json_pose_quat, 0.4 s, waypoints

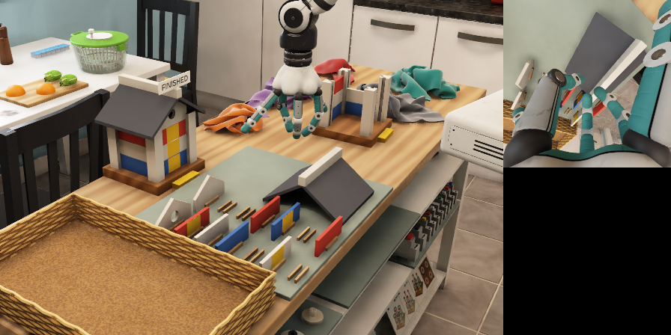R 500 240 173, -4 0 -100, -99 12 4, 24, tips 0 -20 147, 113 -36 129, 12 16 147, -12 16 147, -113 -37 129. Base. Camera -343 1144 696, 66 -60 -45, -67 -74 1
{"arm": {"position": [0.500, 0.240, 0.173], "rotation": [0.012, 0.663, -0.748, -0.014], "gripper": 0.024, "thumb": [0.000, -0.020, 0.147], "index": [0.113, -0.036, 0.129], "middle": [0.012, 0.016, 0.147], "ring": [-0.012, 0.016, 0.147], "little": [-0.113, -0.037, 0.129]}, "base": [0.000, 0.000, 0.000]}

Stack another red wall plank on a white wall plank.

{"arm": {"position": [0.449, 0.371, 0.089], "rotation": [0.003, 0.785, -0.619, -0.003], "middle": [0.011, 0.016, 0.147], "little": [-0.112, -0.036, 0.129]}}
